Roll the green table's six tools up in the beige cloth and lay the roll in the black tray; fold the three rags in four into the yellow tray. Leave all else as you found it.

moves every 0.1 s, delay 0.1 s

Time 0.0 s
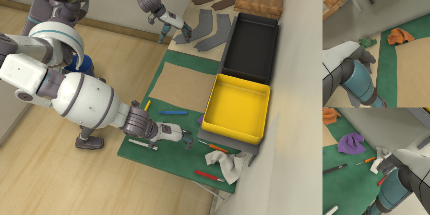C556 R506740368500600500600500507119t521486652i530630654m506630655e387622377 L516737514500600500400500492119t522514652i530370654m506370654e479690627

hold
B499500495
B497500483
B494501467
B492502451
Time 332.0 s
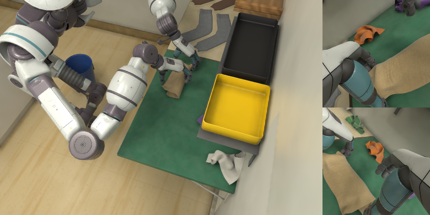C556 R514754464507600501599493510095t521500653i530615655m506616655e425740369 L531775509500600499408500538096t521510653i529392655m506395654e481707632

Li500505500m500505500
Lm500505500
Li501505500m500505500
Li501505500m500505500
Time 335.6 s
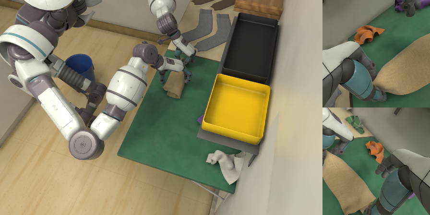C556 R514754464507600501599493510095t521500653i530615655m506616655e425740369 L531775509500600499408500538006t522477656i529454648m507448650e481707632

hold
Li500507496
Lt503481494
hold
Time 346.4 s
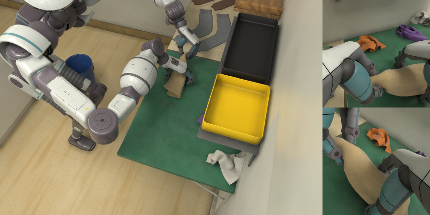C556 R521774483504600508596498473091t521504653i530614655m506615655e442725381 L533764508484591461408500538000t520467652i530447651m507448650e469708645

Rt500505500i500496500m500495500
Rt500505500i500496500m500495500
Rt500505500i500496500m500495500
Rt500504500i500496500m500495500
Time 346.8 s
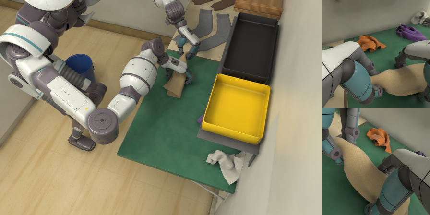C556 R521774483504600508596498473080t521509653i530610655m506609655e442725381 L533764508484591461408500538000t520467652i530447651m507448650e469708645

Rt500504500i500496500m500495500
Rt500504500i500496500m500495500
Rt500504500i500496500m500495500
Rt500504500i500496500m500495500
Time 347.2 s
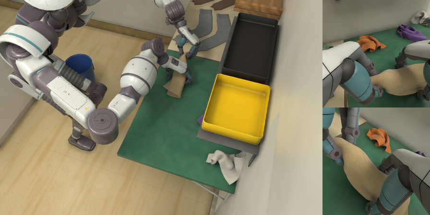C556 R521774483504600508596498473070t521514653i530605655m506604655e442725381 L533764508484591461408500538000t520467652i530447651m507448650e469708645

Rt500504500i500496500m500495500
Rt500504500i500495500m500495500
Ri500495500m500495500
Rt500504500i500495500m500494500
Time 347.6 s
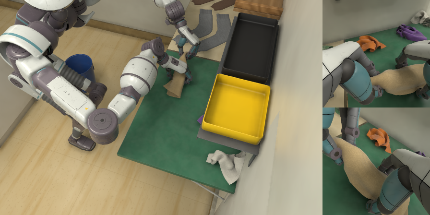C556 R521774483504600508596498473060t521518653i530599655m506598655e442725381 L533764508484591461408500538000t520467652i530447651m507448650e469708645

Ri500495500m500494500
Rt500504500i500495500m500494500
Rt500504500i500494500m500494500
Ri500494500m500494500
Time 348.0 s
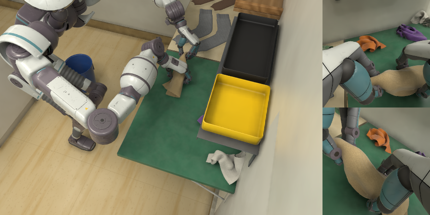C556 R521774483504600508596498473051t521521653i530593655m506592655e442725381 L533764508484591461408500538000t520467652i530447651m507448650e469708645

Rt500504500i500494500m500494500
Rt500504500i500494500m500494500
Rt500504500i500494500m500494500
Rt500505500i500494500m500494500
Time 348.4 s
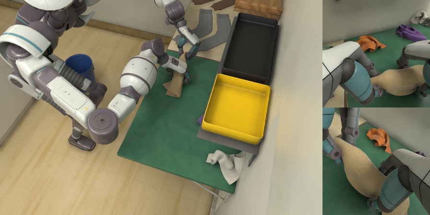C556 R521774483504600508596498473041t521524653i530586655m506586655e442725381 L533764508484591461408500538000t520467652i530447651m507448650e469708645

Rt500505500i500494500m500493499
Rt500505500i500494500m500493499
Rt500506500i500493500m500493499
Rt500506500i500493500m500494500
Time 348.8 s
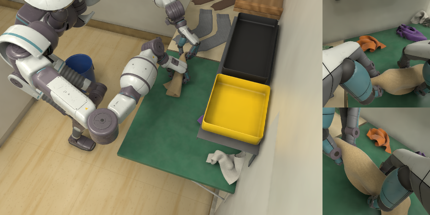C556 R521774483504600508596498473031t521528654i530580655m506580655e442725381 L533764508484591461408500538000t520467652i530447651m507448650e469708645

Rt500507500i500493500m500495500
Rt500507500i500493500m500495500
Rt500507499i500492499m500494499
Rt500508499i500492499m500494499
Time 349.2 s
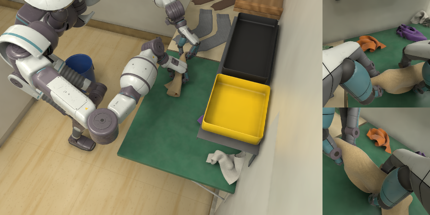C556 R521774483504600508596498473020t521533654i530573656m506574655e442725381 L533764508484591461408500538000t520467652i530447651m507448650e469708645

Rt500504499i500492499m500494500
Ri500493499m500495500
Ri500497499m500495500
Rm500494499
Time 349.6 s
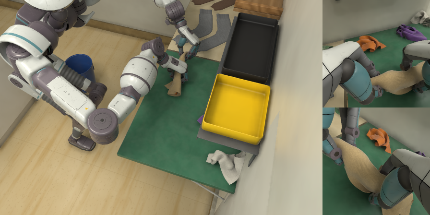C556 R521774483504600508596498473015t521533654i530568655m506569655e442725381 L533764508484591461408500538000t520467652i530447651m507448650e469708645

Rm500494499
Rm500493499
Rm500493499
Rt500508499i500496499m500497499
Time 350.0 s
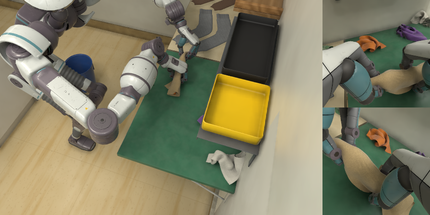C556 R521774483504600508596498473014t521533654i530568655m505566656e442725381 L533764508484591461408500538000t520467652i530447651m507448650e469708645

Rt501515497i500492497m501496497
Rt502521495i499488496m501494496
Rt502522494i499487495m501493496
hold
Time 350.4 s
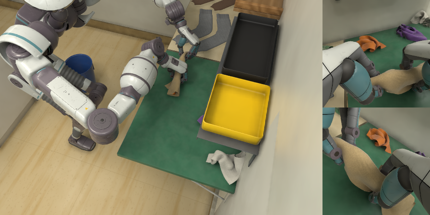C556 R521774483504600508596498473007t522537653i529566654m506565655e442725381 L533764508484591461408500538000t520467652i530447651m507448650e469708645

hold
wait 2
R501500500
hold
hold
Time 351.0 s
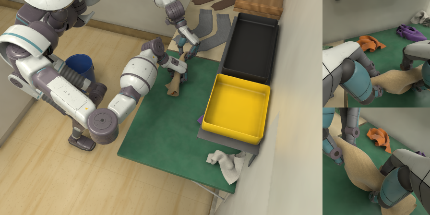C556 R521774483504600508596498473006t522538653i529565654m506565654e442725381 L533764508484591461408500538000t520467652i530447651m507448650e469708645

hold
R501500500
hold
R501500499
R501500499
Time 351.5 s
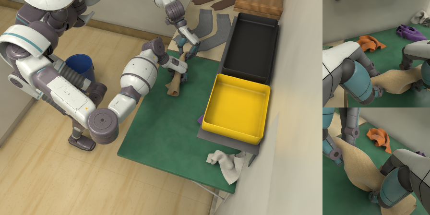C556 R521774483504600508596498473006t522538653i529565654m506565654e442725381 L533764508484591461408500538000t520467652i530447651m507448650e469708645

R502500499
hold
hold
R501500500
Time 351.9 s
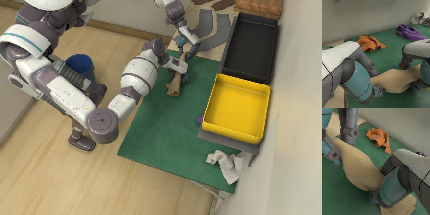C556 R522774483504600508596498473006t522538653i529565654m506565654e442725381 L533764508484591461408500538000t520467652i530447651m507448650e469708645

hold
R501500500
R501500500
hold
R501500499
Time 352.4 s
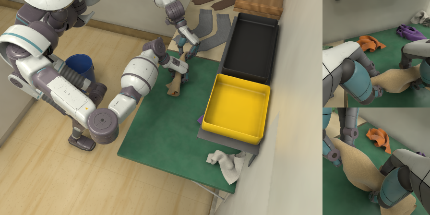C556 R522774483504600508596498473006t522538653i529565654m506565654e442725381 L533764508484591461408500538000t520467652i530447651m507448650e469708645

hold
R501500499
R501500500
hold
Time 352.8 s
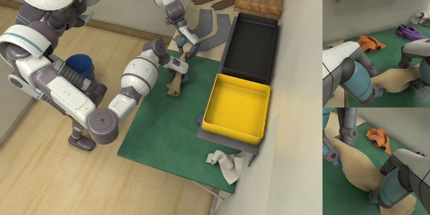C556 R523774483504600508596498473006t522538653i529565654m506565654e442725381 L533764508484591461408500538000t520467652i530447651m507448650e469708645

hold
R501500500
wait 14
R500499500 L500500500499500500500
R500498500500500501500
